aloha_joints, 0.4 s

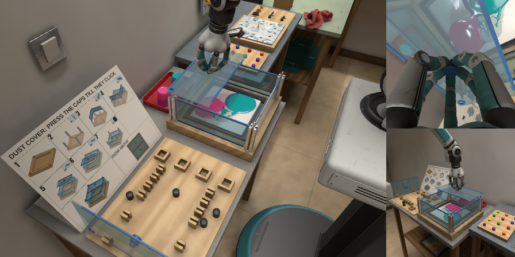R joints 15 31 107 5 34 -111, 597 -134 194, 15 1 -99, -2 100 1, 19, tips 0 -18 145, 18 -6 146, 10 15 147, -10 13 146, -16 -5 146. Torso joints 781. Base. Camera 239 626 777, 33 -59 -73, -87 -49 0
[0.270, 0.543, 1.864, 0.095, 0.591, -1.936, 0.12, 0.000, -0.018, 0.145, 0.018, -0.006, 0.146, 0.010, 0.015, 0.147, -0.010, 0.013, 0.146, -0.016, -0.005, 0.146, 0.781, 0.000, 0.000, 0.000]

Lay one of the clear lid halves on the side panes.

[0.275, 0.579, 1.862, 0.112, 0.566, -1.964, 0.02, -0.002, 0.005, 0.129, -0.015, 0.005, 0.122, -0.010, -0.018, 0.116, 0.009, -0.011, 0.124, 0.013, 0.006, 0.124, 0.781, 0.000, 0.000, 0.000]
